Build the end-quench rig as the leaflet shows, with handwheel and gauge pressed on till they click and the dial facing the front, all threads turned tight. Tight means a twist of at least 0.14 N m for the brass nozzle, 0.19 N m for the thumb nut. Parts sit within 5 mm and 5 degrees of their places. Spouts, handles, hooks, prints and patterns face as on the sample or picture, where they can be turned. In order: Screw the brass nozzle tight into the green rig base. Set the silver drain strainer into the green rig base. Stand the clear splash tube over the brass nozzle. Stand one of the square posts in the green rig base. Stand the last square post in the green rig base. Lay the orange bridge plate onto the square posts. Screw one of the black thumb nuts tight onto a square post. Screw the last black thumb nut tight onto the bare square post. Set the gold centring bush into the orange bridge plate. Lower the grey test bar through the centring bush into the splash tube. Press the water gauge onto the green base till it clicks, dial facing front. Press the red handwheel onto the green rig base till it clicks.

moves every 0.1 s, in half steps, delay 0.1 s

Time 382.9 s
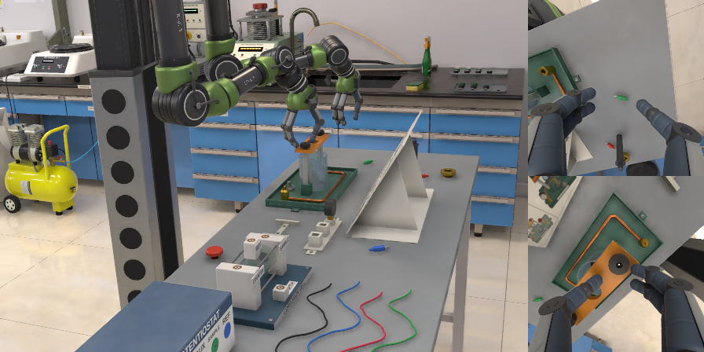C518 R522618687500600500409500459037t500473645i512528647m488527646e449573617 L563622760500600500571500571056t500537645i512464647m488463646e467573724

R507504469t500501501i500497500m500498500
Rt500501502i500497501m500497501
Rt500495502i500503501m500499501
Rm500497501
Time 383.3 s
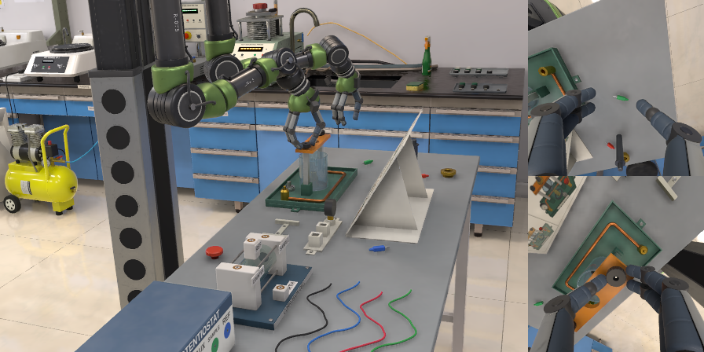C518 R523618683500600500409500459026t500479645i512522646m488522646e447573615 L563622760500600500571500571056t500537645i512464647m488463646e468573724

Rm500496500
Rm500496500
Rm500495500
Rm500495500
Rm500495500
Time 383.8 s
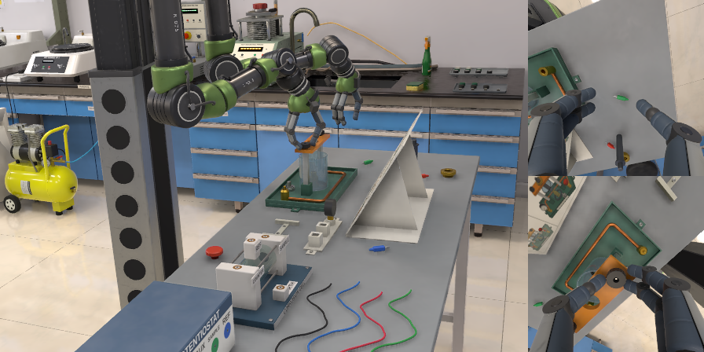C518 R523618683500600500409500459026t500477645i512524646m488517647e447573614 L563622760500600500571500571056t500537645i512464647m488463646e467573724

R498500499500502500500m500495500
R500500500500512500500t500506498i500496499m500495498
R500500500500526500500t500513496i500491498m500491496
R500500500500536500500t500517494i500488497m500488495
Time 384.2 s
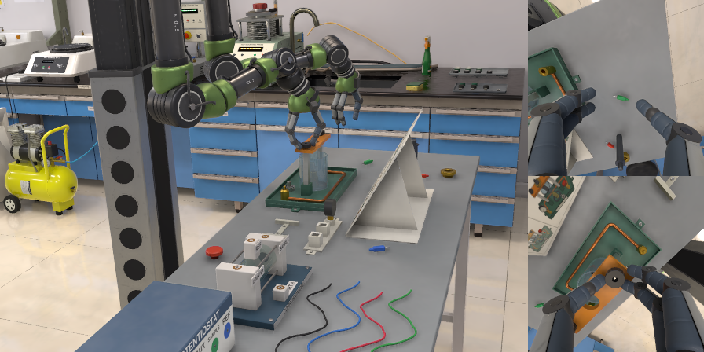C518 R523618683500600500407500463023t500478645i512523646m488514647e447573614 L563622760500600500571500571056t500537645i512464647m488463646e467573724

R500498500500542500500i500490497m500487494
R499498498498542499500t500516493i500491497m500483492
R497498497498544499500t500519492i500489496m500480491
R497498497498564499500t500521490i500487495m500479490
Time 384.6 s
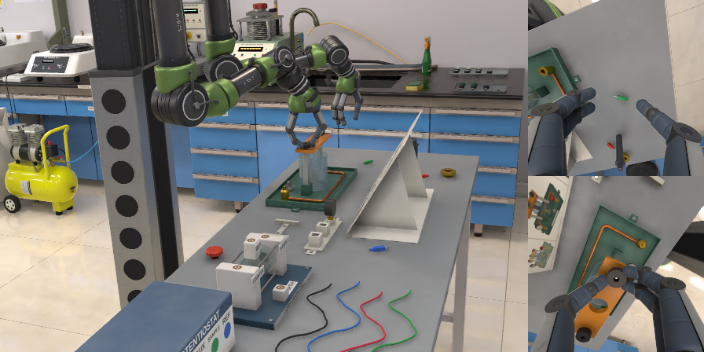C518 R524618683500600500401500485017t500482644i512517645m488514646e449573616 L563622761500600500571500571056t500537645i512464647m488463646e467573724

R497498497500590500500t500524488i500485494m500477489
R499498498501592498500i500484494
R499498496501576498500t500525488i500482493m500475488
R499498498501556498500
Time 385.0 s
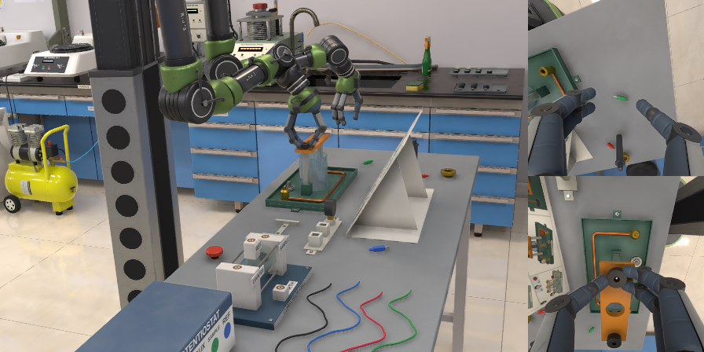C518 R524619683500600500405500531016t500482643i512517645m488514646e452572621 L563622761500600500571500571056t500537645i512464647m488463646e467573724

R497498497500494500500
hold
R497498497
hold
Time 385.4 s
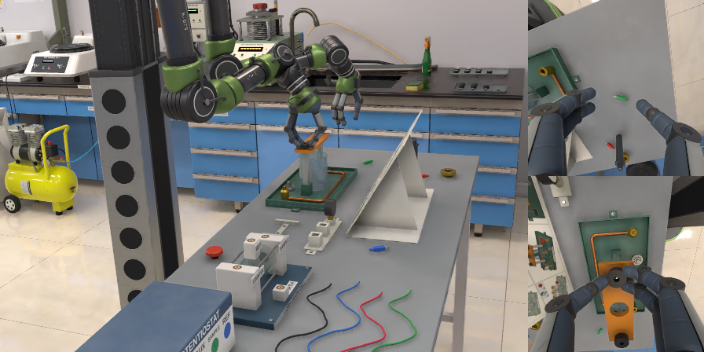C518 R523619683500600500406500534015t500482643i512517645m488513646e453572622 L563622761500600500571500571056t500537645i512464647m488463646e467573724

hold
Rt500520491i500485494m500481491 L501486490500504500500
R499496498t500508497i500494498m500492497 L504472472500508500500
Rt500499500i500501500m500501500 L513466437500520500500
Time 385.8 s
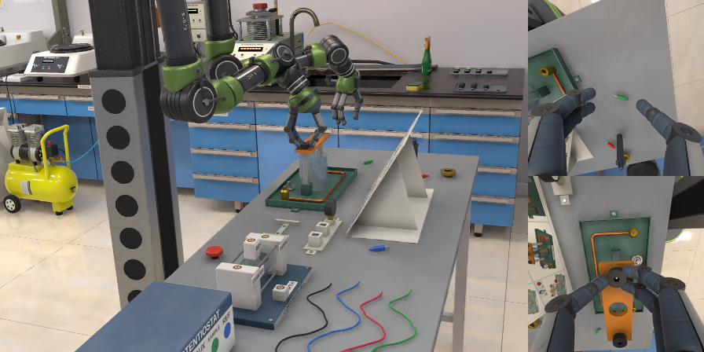C518 R523619683500600500406500533016t500482643i512517645m488513646e453572622 L563621760500600500571500570056t500537645i512464647m488463646e467573724

Rt500498500i500502500m500502500 L518468403500530500500
Rt500498500i500503500m500503500 L523474380500540500500
R497494497t500497500i500504500m500503500 L526478372498546499500
R498478493500502500500t500492501i500508501m500511500 L526480372498548499500
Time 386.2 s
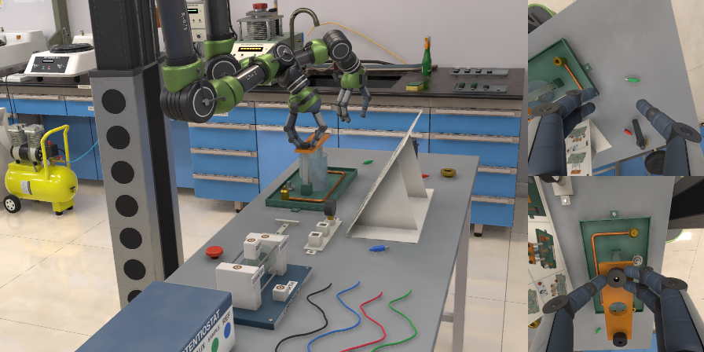C518 R524618683500600500406500533022t500479644i512520645m488517646e453572622 L566616744500600501583500556056t500537645i512464647m488463646e467573724

R499462483500506500500t500494501i500506501m500512500 L528482373498548499500
R506454452500516500500t500488501i500512501m500516500 L528484373498548499500
R513458414500526500500t500492501i500508501m500510500 L526486372498548499500
R516470384500534500500 L523488380498542499500
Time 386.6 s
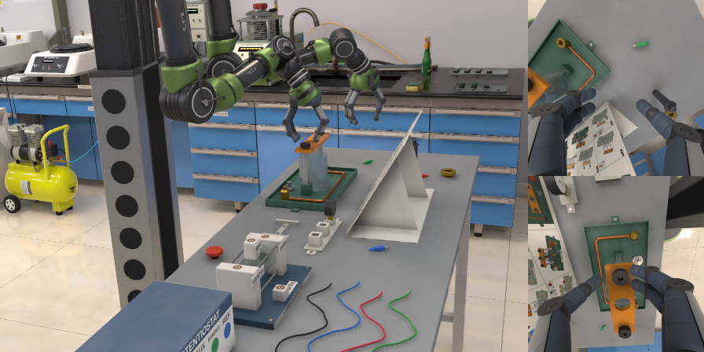C518 R524612678500600500407500538042t500470645i512529646m488530647e453572621 L571613723500600501595500531056t500537645i512464647m488463646e469573724

R517482367500538500500 L521490394498536499500
R516494361500540500500t500499500i500501500 L516496419498526499500
R515500360498542499500i500501500 L510502445498516499500
R510506361498544499500 L504504472498508499500
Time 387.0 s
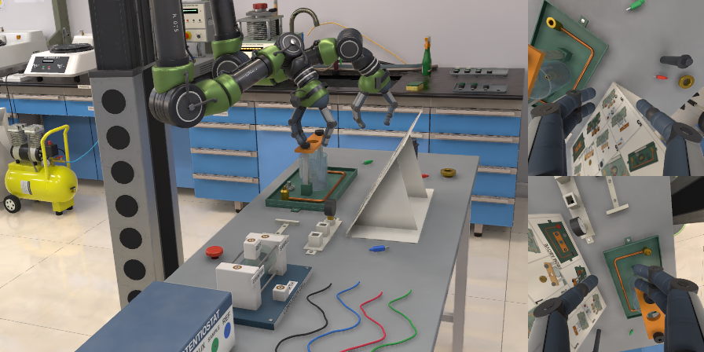C518 R527610656500600501418499557050t500466645i512533646m488533647e447573615 L575612706500600500599500511056t500537645i512464647m488463646e474572723

R506508362498546499500 L500502487
R502508361498548499500
R498510362498548499500
R491510362498548499500
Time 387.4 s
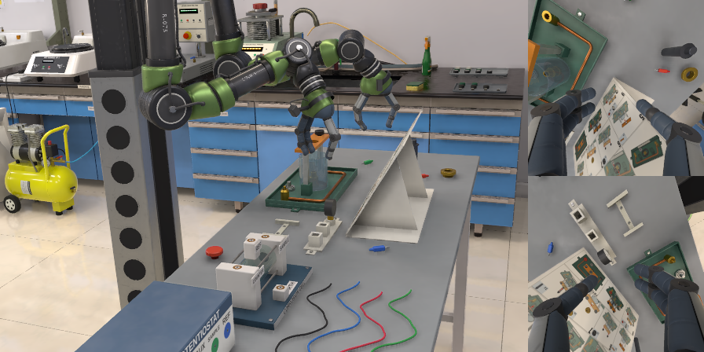C518 R529611633500600501437499577050t500466645i512533646m488533647e441572612 L575613703500600500600500509056t500537645i512464647m488463646e475572722

R484510364498548499500
R477510366498548499500
R470512370498548499500
R461510372498548499500
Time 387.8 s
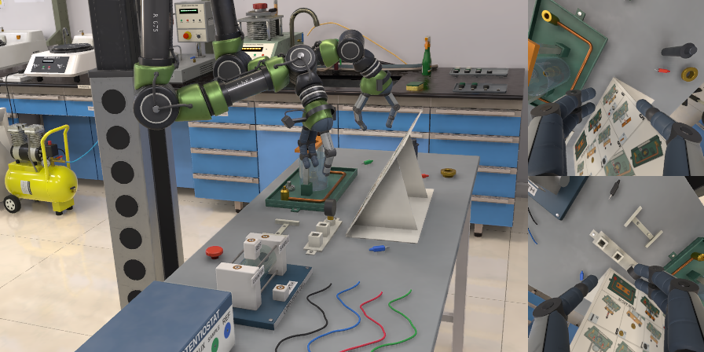C518 R526613609500600501461499592050t500466645i512533646m488534647e435572613 L575613703500600500600500509056t500537645i512464647m488463646e475572722

R454510374498548499500
R447510376498548499500
R440510378498548499500
R434512380498548501500
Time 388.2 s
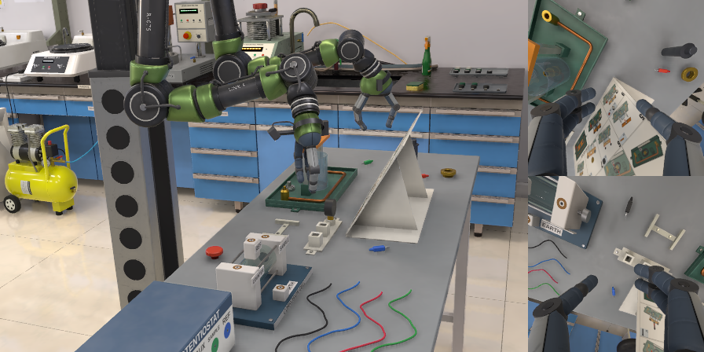C518 R518615588500600501488499599050t500466645i512533646m488534647e432571618 L575613703500600500600500509056t500537645i512464647m488463646e475572722

R427512382498548501500
R420512384498548501500
R415510387498548501500
R412510390498546501500
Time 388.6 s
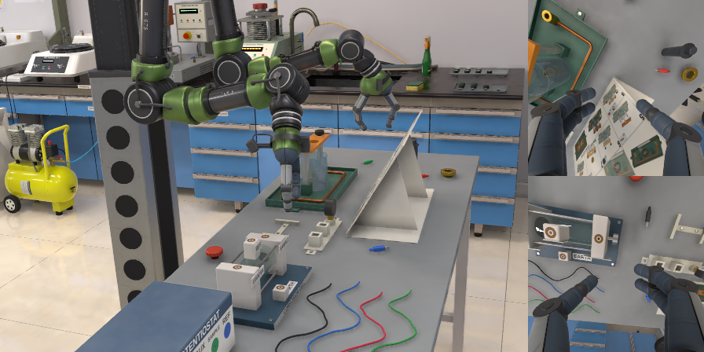C518 R506616568500600501516499599050t500466645i512533646m488534647e432571623 L575613703500600500600500509056t500537645i512464647m488463646e475572722

R409510392498544501500
R406512395498542501500
R405514399498540501500
R412514409498536501500
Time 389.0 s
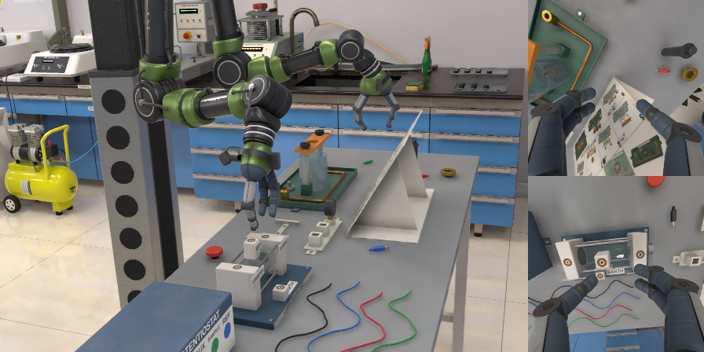C518 R491618550500600501541499591050t500466645i512533646m488534647e436571627 L575613703500600500600500509056t500537645i512464647m488463646e475572722

R425514421498530501500
R444514442498520501500
R462512459498514501500
R477508479
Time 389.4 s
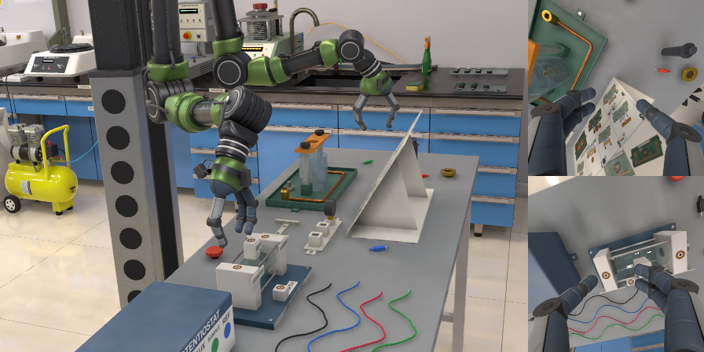C518 R479621538500600501555499583050t500466645i512533646m488534647e442572625 L575613703500600500600500509056t500537645i512464647m488463646e475572722

hold
hold
hold
hold
hold
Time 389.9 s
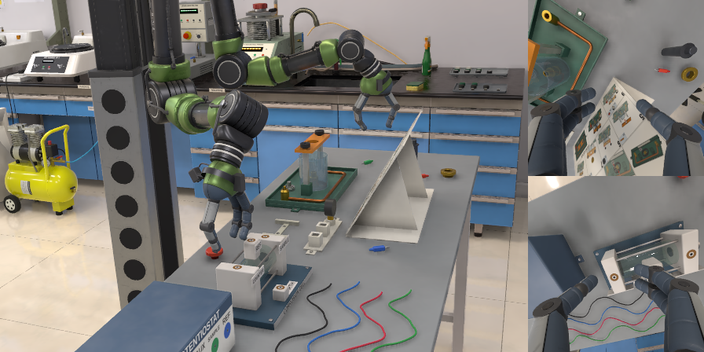C518 R477622536500600500557500582050t500466645i512533646m488534647e443572624 L575613703500600500600500509056t500537645i512464647m488463646e475572722

hold
R499500502
hold
R499500504
hold
R499498502
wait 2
B500503498
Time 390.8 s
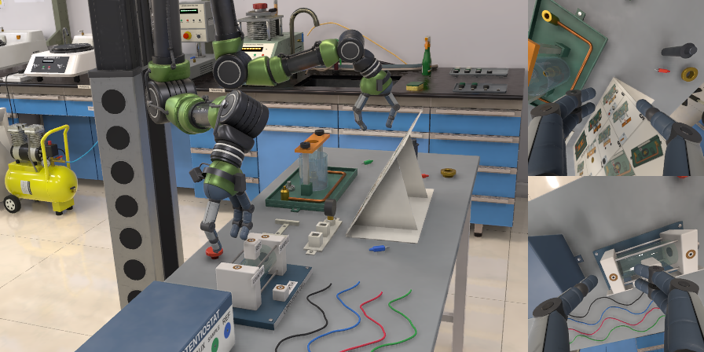C518 R477622536500600500557500582050t500466645i512533646m488534647e443572624 L575613703500600500600500509056t500537645i512464647m488463646e475572722

B501513493
B503527486
B505540479
L502502513 B507551474
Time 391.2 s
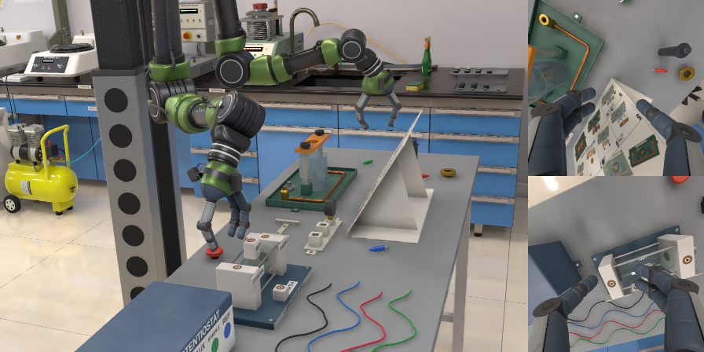C518 R475623541500600501560499580050t500466645i512533646m488534647e443572629 L578612705500600500600500506056t500537645i512464647m488463646e478572727

B508558470
B509563468
B509563467
B508559468
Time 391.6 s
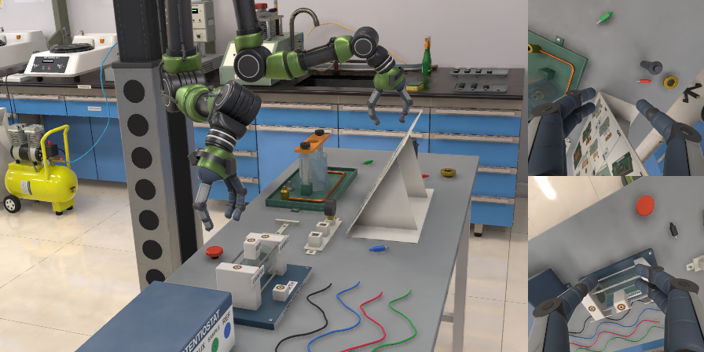C518 R472622564500600500566500575050t500466645i512533646m488534647e447572652 L589613718500600499600500497056t500537645i512464647m488463646e490572746

B507552471
B506543477
B504532483
B502518490
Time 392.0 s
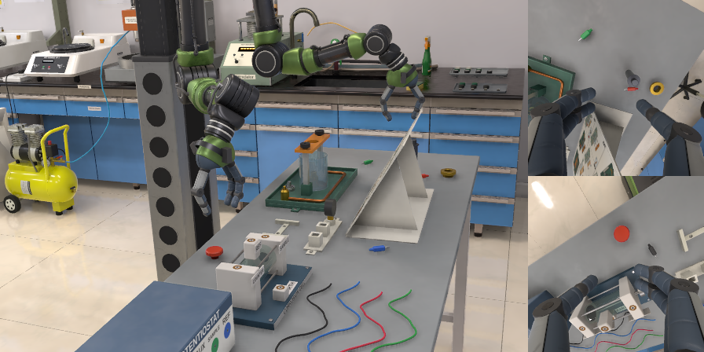C518 R470621581500600500572500569050t500466645i512533646m488534647e453572672 L599613726500600499599500489056t500537645i512464647m488463646e503572763

hold
hold
hold
hold
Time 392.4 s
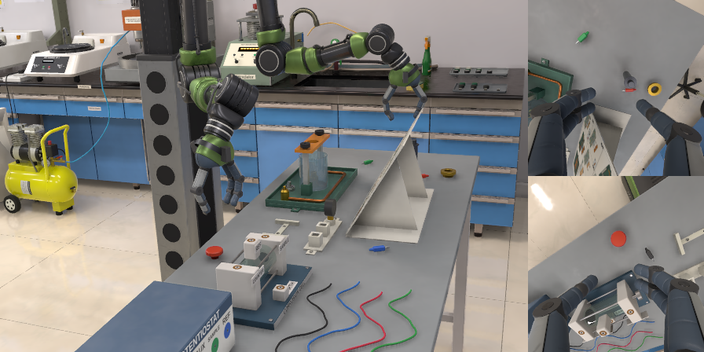C518 R469622583500600500573500569050t500466645i512533646m488534647e454572676 L600613726500600500599500488056t500537645i512464647m488463646e506572766

L500500506500500500500
hold
L501500504
hold
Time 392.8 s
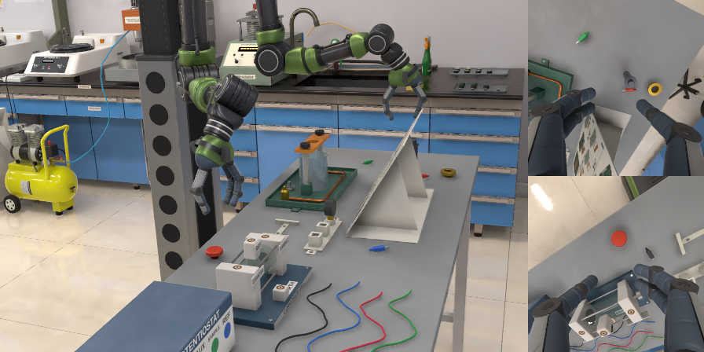C518 R469622583500600500573500569050t500466645i512533646m488534647e454572676 L600613726500600500599500488056t500537645i512464647m488463646e506572766

hold
L507492496
L523492492
L553510482
